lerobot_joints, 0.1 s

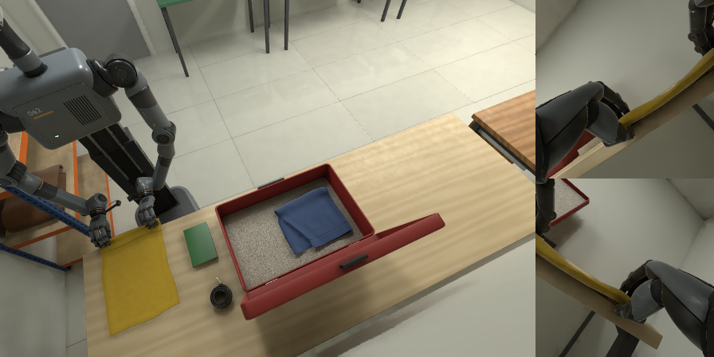R joints -14 29 -59 60 -109 -80 156, 313 -203 17, 81 -13 -57, 56 -10 82, 17, tips 17 29 124, 25 63 125, 6 63 125, -14 63 121. L joints 17 12 -110 47 -72 -91 148, 341 -8 14, 81 -12 -58, -57 9 -82, 19, tips 17 -28 123, 25 -63 125, 6 -64 124, -14 -63 121. Torso joints 849. Base. Camera 1069 229 1172, -46 26 -85, 54 84 -4
{"right_j1.pos": -14.4, "right_j2.pos": 29.5, "right_j3.pos": -58.9, "right_j4.pos": 59.7, "right_j5.pos": -109.2, "right_j6.pos": -80.3, "right_j7.pos": 155.7, "right_grip.pos": 18, "right_thumb_x.pos": 17.2, "right_thumb_y.pos": 29.4, "right_thumb_z.pos": 123.8, "right_index_x.pos": 25.0, "right_index_y.pos": 63.0, "right_index_z.pos": 124.7, "right_middle_x.pos": 5.6, "right_middle_y.pos": 62.9, "right_middle_z.pos": 124.7, "right_ring_x.pos": -14.0, "right_ring_y.pos": 62.8, "right_ring_z.pos": 121.1, "left_j1.pos": 16.6, "left_j2.pos": 11.5, "left_j3.pos": -110.2, "left_j4.pos": 47.1, "left_j5.pos": -71.8, "left_j6.pos": -90.8, "left_j7.pos": 147.8, "left_grip.pos": 20, "left_thumb_x.pos": 16.8, "left_thumb_y.pos": -27.8, "left_thumb_z.pos": 123.4, "left_index_x.pos": 25.0, "left_index_y.pos": -63.4, "left_index_z.pos": 124.7, "left_middle_x.pos": 5.6, "left_middle_y.pos": -63.7, "left_middle_z.pos": 124.5, "left_ring_x.pos": -14.0, "left_ring_y.pos": -63.0, "left_ring_z.pos": 121.3, "t1.pos": 848.6, "forward.pos": 0.0, "left.pos": 0.0, "turn_left.pos": 0.0}

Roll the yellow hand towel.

{"right_j1.pos": -14.5, "right_j2.pos": 29.6, "right_j3.pos": -58.9, "right_j4.pos": 60.0, "right_j5.pos": -109.2, "right_j6.pos": -80.3, "right_j7.pos": 155.6, "right_grip.pos": 0, "right_thumb_x.pos": 18.7, "right_thumb_y.pos": 48.3, "right_thumb_z.pos": 117.3, "right_index_x.pos": 24.0, "right_index_y.pos": 51.6, "right_index_z.pos": 121.2, "right_middle_x.pos": 5.6, "right_middle_y.pos": 57.1, "right_middle_z.pos": 122.6, "right_ring_x.pos": -13.0, "right_ring_y.pos": 56.9, "right_ring_z.pos": 121.1, "left_j1.pos": 16.7, "left_j2.pos": 12.0, "left_j3.pos": -110.2, "left_j4.pos": 47.9, "left_j5.pos": -71.8, "left_j6.pos": -90.9, "left_j7.pos": 147.5, "left_grip.pos": 1, "left_thumb_x.pos": 16.8, "left_thumb_y.pos": -31.7, "left_thumb_z.pos": 123.4, "left_index_x.pos": 25.1, "left_index_y.pos": -59.1, "left_index_z.pos": 124.6, "left_middle_x.pos": 5.6, "left_middle_y.pos": -59.4, "left_middle_z.pos": 124.4, "left_ring_x.pos": -14.1, "left_ring_y.pos": -60.0, "left_ring_z.pos": 121.3, "t1.pos": 848.6, "forward.pos": -0.1, "left.pos": 0.0, "turn_left.pos": 0.0}
